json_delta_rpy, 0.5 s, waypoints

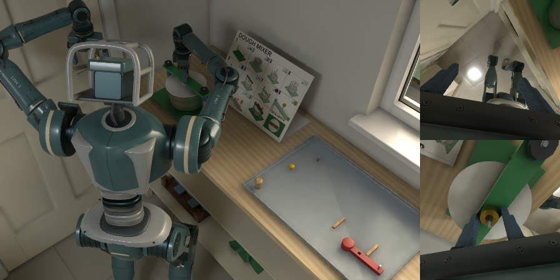R 578 -73 981, 0 0 -100, -99 -11 0, 41. L 357 218 1177, 0 0 -100, 0 -100 0, 110. Base. Camera -905 -449 2203, 68 13 -73, 17 -98 -1

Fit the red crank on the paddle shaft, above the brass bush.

{"right": {"position": {"x": 0.1, "y": -1.1, "z": 21.0}, "grip": 0.40}, "left": {"position": {"x": 0.0, "y": 0.1, "z": -0.1}}, "base": {"forward": 0.0, "left": -0.1, "turn_left": 0.0}}
